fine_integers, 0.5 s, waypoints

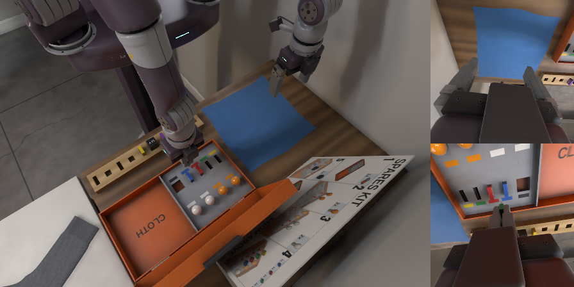R 407 -63 84, 0 -1 -100, 13 -99 1, 8. L 393 267 192, 0 0 -100, 0 -100 0, 94. Base. Camera 698 -140 710, -41 24 -88, 50 87 0
40744,-6338,8362,31257,2056,30,775,39347,26730,19189,-31409,2,28,9400,0,0,0

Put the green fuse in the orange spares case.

42810,-526,6536,31349,2078,83,0,39337,26751,19179,-31412,2,15,9400,-2,-1,-1
